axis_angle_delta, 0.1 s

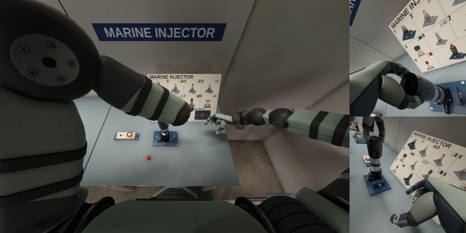R 425 -181 158, -29 49 -82, 86 51 0, 36, tips 12 6 104, 13 72 106, 5 37 62, -8 34 55. L 442 53 214, 0 0 -100, -83 -56 0, 45, tips 12 -10 104, 20 -68 105, 5 -69 105, -8 -36 46. Base. Head 0 54. Camera 127 -2 677, 58 0 -82, 0 -100 0

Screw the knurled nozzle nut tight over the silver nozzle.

right position: 0.0 0.0 0.0; gripper: 3.6; thumb: 0.0 0.0 0.0; index: 0.0 0.1 0.0; middle: 0.0 0.0 0.0; ring: 0.0 0.0 0.0
left position: -0.1 0.0 -0.9; gripper: 3.1; thumb: 0.1 -1.8 -0.3; index: -0.1 1.0 -0.1; middle: 0.0 1.0 -0.2; ring: 0.0 0.0 0.0
base: 0.0 0.0 0.0
